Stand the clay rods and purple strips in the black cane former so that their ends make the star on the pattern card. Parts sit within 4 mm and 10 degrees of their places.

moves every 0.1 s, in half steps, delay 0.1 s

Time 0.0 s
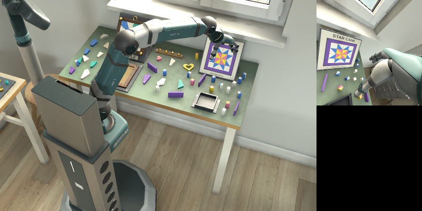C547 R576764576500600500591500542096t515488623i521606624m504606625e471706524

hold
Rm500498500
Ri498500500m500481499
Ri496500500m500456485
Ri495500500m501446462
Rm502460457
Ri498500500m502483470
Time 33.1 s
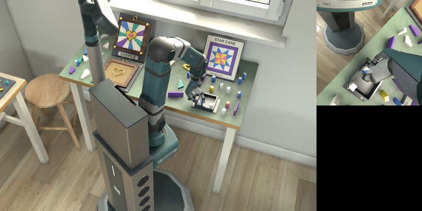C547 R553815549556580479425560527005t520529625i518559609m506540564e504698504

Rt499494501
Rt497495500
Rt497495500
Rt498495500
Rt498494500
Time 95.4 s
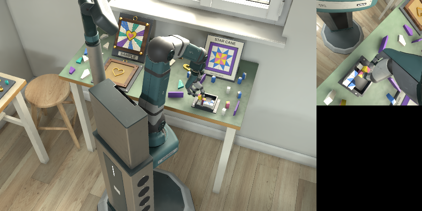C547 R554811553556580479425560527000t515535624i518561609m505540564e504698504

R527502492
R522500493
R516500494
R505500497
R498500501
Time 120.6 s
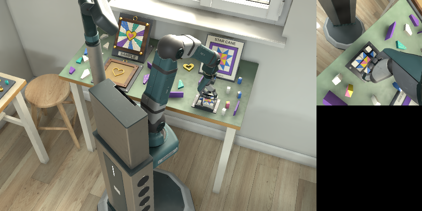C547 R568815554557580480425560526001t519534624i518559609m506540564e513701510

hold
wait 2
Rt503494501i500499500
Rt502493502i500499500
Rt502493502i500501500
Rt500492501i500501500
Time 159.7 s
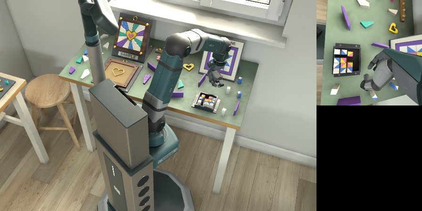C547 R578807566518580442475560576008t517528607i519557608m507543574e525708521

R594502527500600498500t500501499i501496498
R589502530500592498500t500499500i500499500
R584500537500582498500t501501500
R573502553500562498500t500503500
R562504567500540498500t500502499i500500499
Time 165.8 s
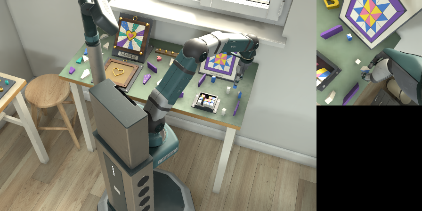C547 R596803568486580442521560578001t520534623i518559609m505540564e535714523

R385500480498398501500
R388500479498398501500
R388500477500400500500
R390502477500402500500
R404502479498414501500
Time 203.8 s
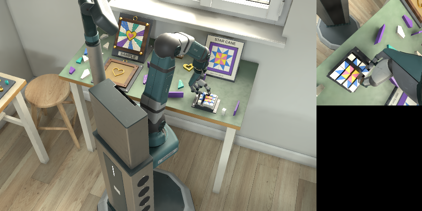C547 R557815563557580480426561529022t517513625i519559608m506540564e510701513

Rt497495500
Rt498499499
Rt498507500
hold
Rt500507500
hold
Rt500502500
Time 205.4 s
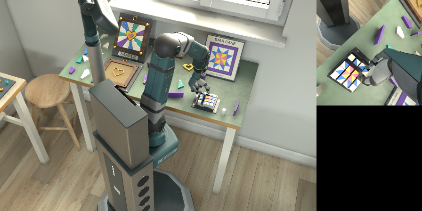C547 R557813563557580480426561529013t515522625i519559608m506540564e508700511

R515466487498530501500
R529474476498554501500
R541484467500574502500
R551496459500590500500
R557502454500598500500
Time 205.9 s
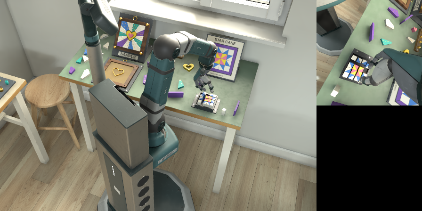C547 R563806556542580457444560557013t515522625i519559608m506540564e511700509

R558504450500602500500
R560504449500602500500
R557504446500600500500
R554506449500594500500
R544510455500580498500
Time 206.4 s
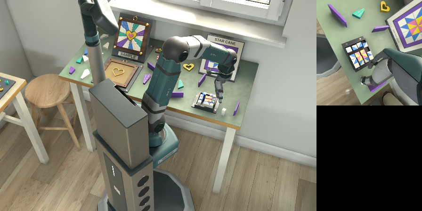C547 R576808542491580440511560579013t515522625i519559608m506540564e520702508

R533512465500562498500
R520512478500538500500
R511510490500518500500
R505506497500506498500
hold
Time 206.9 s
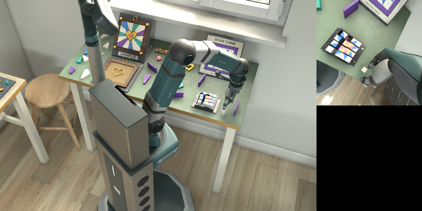C547 R582810536468580449542560568013t515522625i519559608m506540564e523703507

R498500500500500500500
hold
hold
hold
R500506500
R498516500
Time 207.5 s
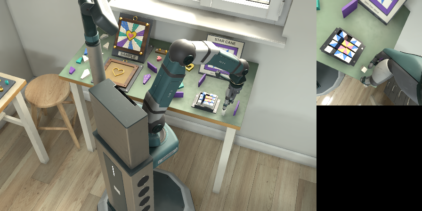C547 R582811536469580449542560568013t515522625i519559608m506540564e524703507

R496526499
R496532499
R499528498
R499520496
R497510495
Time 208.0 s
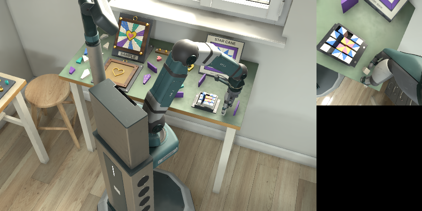C547 R581817535468580449542560568013t515522625i519559608m506540564e526704508

hold
hold
hold
Rt500506500
Rt499508499
Rt499508499
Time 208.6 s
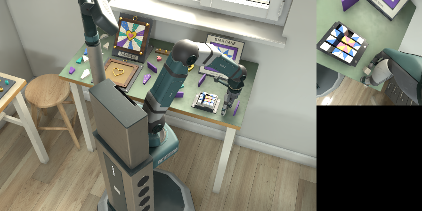C547 R581818535469580449542560568010t515525625i519559608m506540564e526704508

Rt500507499
Rt500507499
Rt501507499
Rt501507499
hold
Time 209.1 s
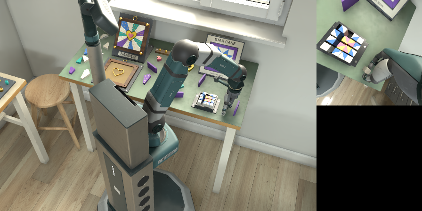C547 R581818535469580449542560568002t514533624i519560609m506540564e526704508

Ri500499500
hold
hold
R500498500
R500494500
R500480500
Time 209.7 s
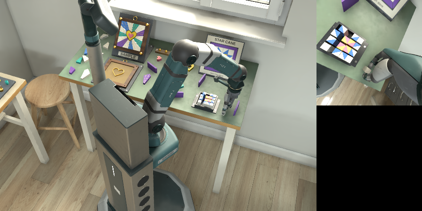C547 R581818535469580449542560568001t515535624i518561609m506540564e526704508

R498466500
R498454501500496500500
R494448507500488500500
R486452517500472500500
R472464528500456500500
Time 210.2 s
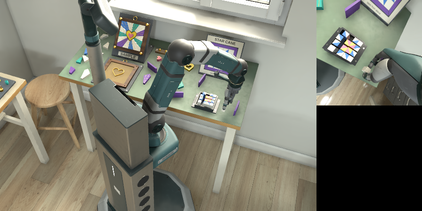C547 R580807536472580447538560571000t515536624i518561609m506540564e519701506

R461480540500436502500
R454492546500422500500
R446500551500414500500
R444502550500412500500
R445502548500410500500
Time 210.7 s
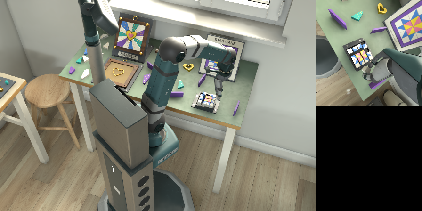C547 R570804547510580441488560579000t515536624i518561609m506540564e512700507

R445502546500410500500
R446500544500410500500
R446502542498414501500
R454504536498424501500
R464504528500440500500
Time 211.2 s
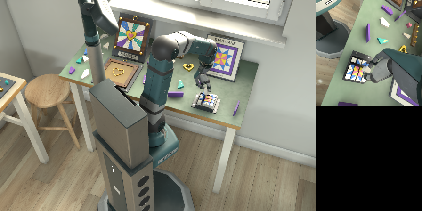C547 R558804560549580465435560546000t515536624i518561609m506540564e506699508

R477502519500460500500
R487502509500478500500
R497502505500490500500
hold
R500500500
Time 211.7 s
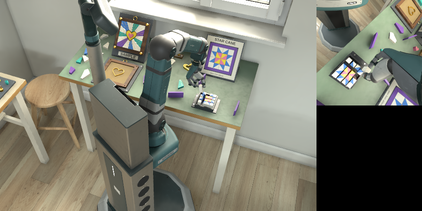C547 R554805564557580480425560527000t515536624i518561609m506540564e505699508

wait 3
R499502498
R499506498
R497514497
R499522498498502501500
R503522497
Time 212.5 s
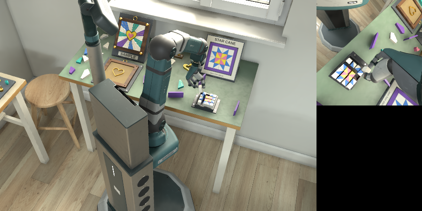C547 R553807564557580480425560527000t515536624i518561609m506540564e506699509

R507520496500500500500
R512514495
R514510493
R518508494
R518508494
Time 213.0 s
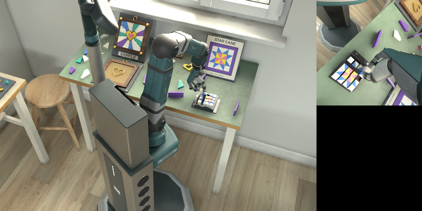C547 R556811562556580479425560527000t515536624i518561609m506540564e508700511

R516506496
R511504497
R502500499
R493500502
R486500505
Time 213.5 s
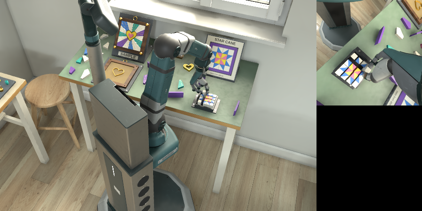C547 R559812562556580479425560527000t515536624i518561609m506540564e509700511

R484502506
R488508505
R495514503
R500516502
R500512500
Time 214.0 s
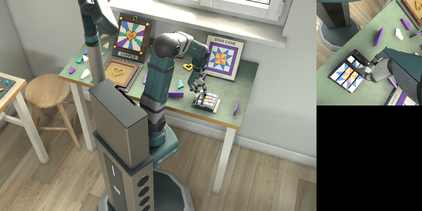C547 R556814563556580479425560527000t515536624i518561609m506540564e509700512

R500508500
hold
hold
hold
hold
Rt504496500i500499500
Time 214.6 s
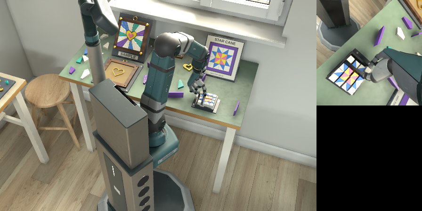C547 R556816563556580479425560527000t515536624i518561609m506540564e510701513

Rt504497500i500499500
Rt504497500i500501500
Rt500496500i500501500
Rt498495500
Rt497496500
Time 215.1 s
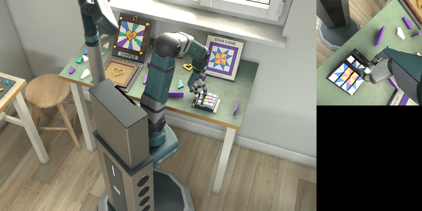C547 R556815563556580479425560527006t518530624i518561609m506540564e510701513

hold
Rt498500500
Rt499501500
Rt501501500
Rt500501500
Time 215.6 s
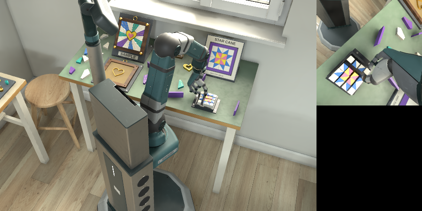C547 R556815563556580479425560527007t516529624i518561609m506540564e510701513

hold
Rt499500500
R498498500
R498492500
R498476500
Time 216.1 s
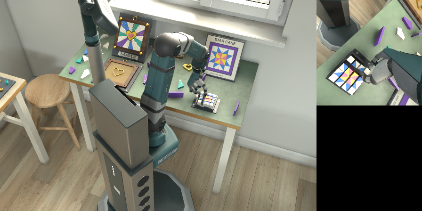C547 R556815563556580479425560527006t516530624i518561609m506540564e509701513

R498464501
R498462501
R500470500
R500482500
R500494500
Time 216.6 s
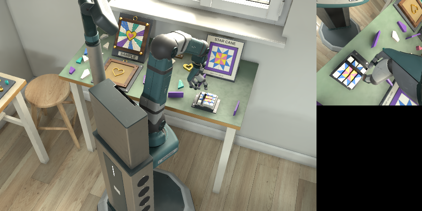C547 R555807563556580479425560527006t515530624i518561609m506540564e506699509

R500500500
hold
hold
R507500496t500490497i500495499m501503510
R516500492t501488489
R530500487500502500500t500488484m500503508
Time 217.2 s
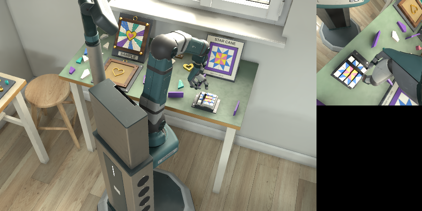C547 R557807562556580479425560527012t516523620i518558609m506542571e507699509

R542500481t500493487i500499499
R553500476500502498500t501506492
R561500472500502498500t501508497
R565500469500502500500t501512499
R565500469500504500500t501511500
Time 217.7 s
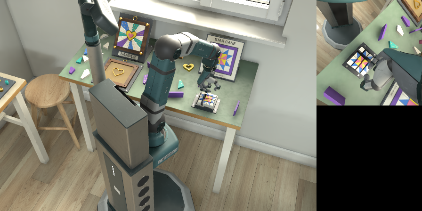C547 R571807556556580478425560529009t517526606i518557608m506543574e512700509

R563500470t500511500
R563500470t500501498i501496498m500500499
R563500470500502500500t500499500i500499500m500500501
R563500470500504500500t500501500m500500501
R561502472
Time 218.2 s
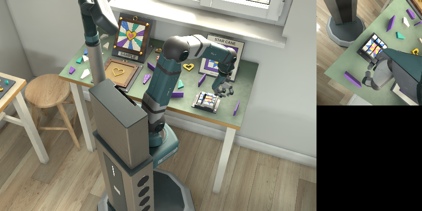C547 R587807547555580477426560531001t517533606i519556608m506543574e519702510

R556504475500502498500t500503500
R542508479t501504497i501495497m500500498
R530510487t500502500i500501500m500501500
R516510494500502500500
R507506498m500500501
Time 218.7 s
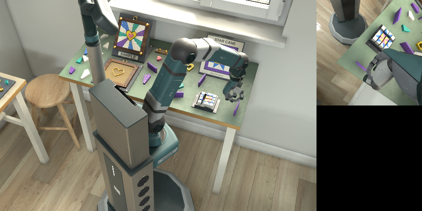C547 R597809543555580476427560532000t518537606i519556607m506544574e526705510

R500504498
hold
hold
hold
Rt501506506m499499492
hold
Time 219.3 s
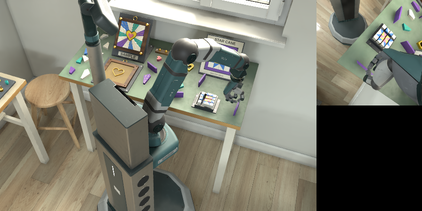C547 R597810542555580476427560532000t518538608i519557608m506543572e526705510

Rt500505506m499498493
Rt499497507m500498496
Rt498495507m500498497
Rt499495505
Rt499496504
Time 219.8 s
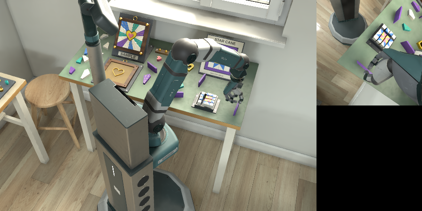C547 R597810542555580476427560532000t517536620i519557608m505540564e526705510

Rt499497503
Rt499497502
Rt500498502
Rt500498501
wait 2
R500508500
R500516500t501500500
R500526500
R500532498
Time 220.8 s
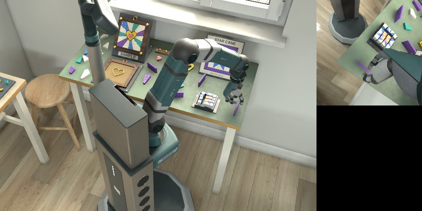C547 R597813542555580476427560532001t517532623i519557608m505540564e527705511

R500528498
R502518499t501500500
R502508499
R502502499
R502500499
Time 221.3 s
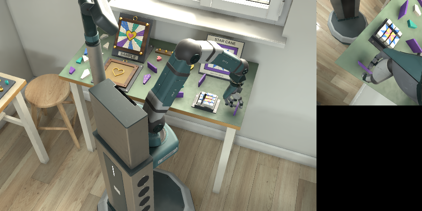C547 R598817542555580476427560532001t518533623i519557608m505540564e529707512

Rt501500500
hold
hold
Rt500497500
Rt501507499
Rt501507499
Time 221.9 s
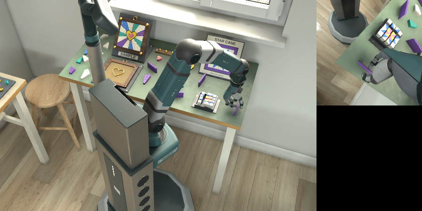C547 R598817542555580476427560532001t518533623i519557608m505540564e529707512

Rt501507499
Rt501507498
Rt502507498
Rt502507498
Ri500499500
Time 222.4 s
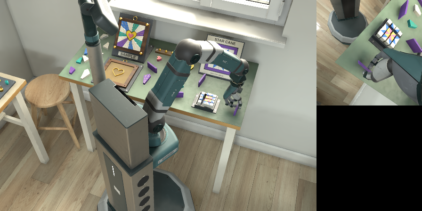C547 R598817542555580476427560532000t520541621i518558608m505540564e529707512

Rt501505499
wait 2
R500498500
R500492500
R500478500
R500464500
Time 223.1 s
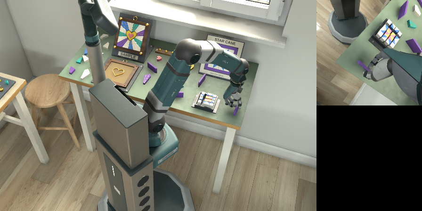C547 R598816542555580476427560532000t520542622i518559609m505540564e528706512

R498452500500508500500
R495446503500518500500
R492454506500538500500
R488468507500556500500
R485484509500576500500
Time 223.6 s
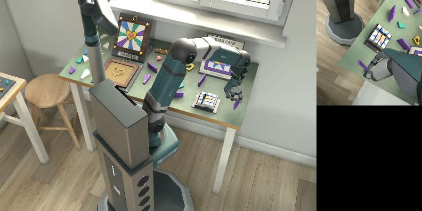C547 R596804542550580466435560546000t520542622i518559609m505540564e524704510

R482494508500590500500
R479500509500596500500
R480500507500598500500
R478502505500598500500
R479502503500598500500
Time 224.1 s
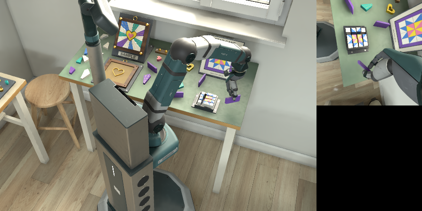C547 R590803543509580440489560579000t520542622i518559609m505540564e525704510

R479500503500598500500
R479500503500596500500
R477500503500598500500
R475500502500598500500
R473500500500598500500
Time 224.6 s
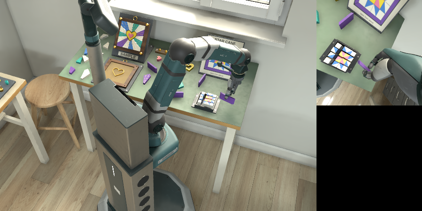C547 R582803545459580455554560559000t520542622i518559609m505540564e522703508

R473500500500598500500
R471500499500596500500
R471500501500594500500
R475502500500582500500
R479504501500566500500
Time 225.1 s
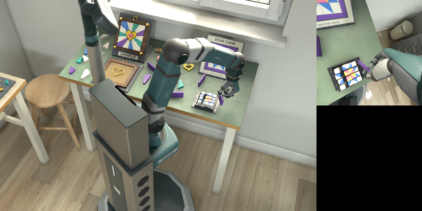C547 R574803547440580502580560498000t520542622i518559609m505540564e515700504

R485504501500544500500
R492502500500526500500
hold
hold
R500500500500500500500
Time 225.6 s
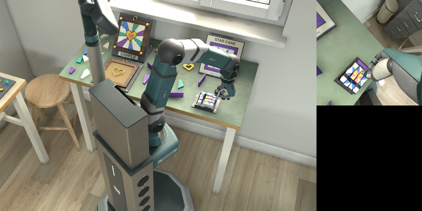C547 R571804548443580519576560475000t520542622i518559609m505540564e513699503

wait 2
R500502500
R501506502500498502500
R501514502497498503500
R502522500
R500524500
R498522500500500500500
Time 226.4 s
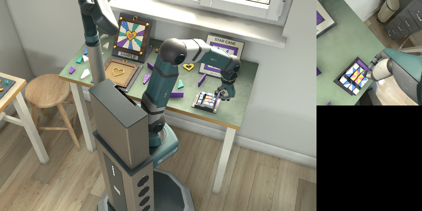C547 R572807548441579518575561475000t520542622i518559609m505540564e515700504

R496514501
R493506502
R491502504
R491500504
R491500504
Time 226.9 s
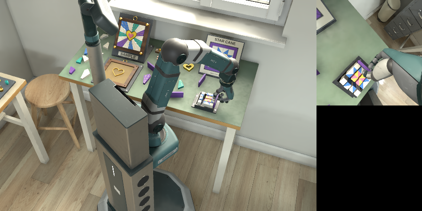C547 R570810548441579518575561475000t520542622i518559609m505540564e516700505

R491500502
R493500502
hold
R498500501
hold
